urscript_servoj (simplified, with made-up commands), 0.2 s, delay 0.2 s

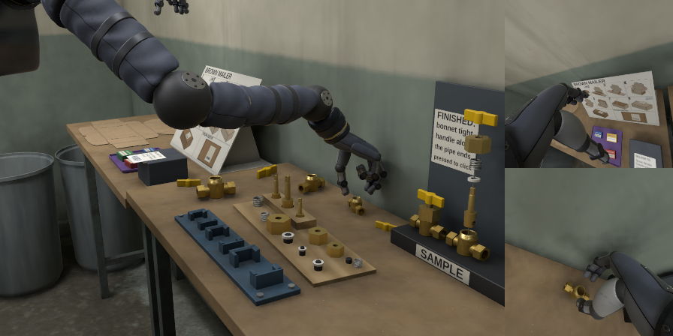R joints -4 51 9 74 28 -53 41, 443 -663 54, 0 0 -100, 65 -76 0, 38, tips 15 20 124, 24 73 125, 6 73 125, -10 40 66, -22 39 60. L joints 94 0 -73 79 54 -97 71, 580 -94 427, 0 0 -100, -100 0 0, 96, tips 15 12 123, 21 -106 124, 4 -106 125, -13 -107 122, -28 -104 102. Torso joints 853. Base. Camera -624 -1000 448, 83 47 -30, 48 -88 -3
right: servoj([-0.0654, 0.8868, 0.1610, 1.2968, 0.4870, -0.9253, 0.7073])
right: rq_move(154)
right: set_thumb([0.015, 0.020, 0.124])
right: set_index([0.024, 0.073, 0.125])
right: set_middle([0.006, 0.073, 0.125])
right: set_ring([-0.010, 0.040, 0.066])
right: set_little([-0.022, 0.039, 0.060])
left: servoj([1.6341, 0.0066, -1.2759, 1.3732, 0.9384, -1.6984, 1.2365])
left: rq_move(0)
left: set_thumb([0.015, 0.012, 0.123])
left: set_index([0.021, -0.106, 0.124])
left: set_middle([0.004, -0.106, 0.125])
left: set_ring([-0.013, -0.107, 0.122])
left: set_little([-0.028, -0.104, 0.102])
set_torso([0.853])
set_base([0.000, 0.000, 0.0000])

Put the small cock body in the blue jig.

right: servoj([-0.0556, 0.8716, 0.1497, 1.2677, 0.4746, -0.8989, 0.7024])
right: set_little([-0.021, 0.039, 0.060])
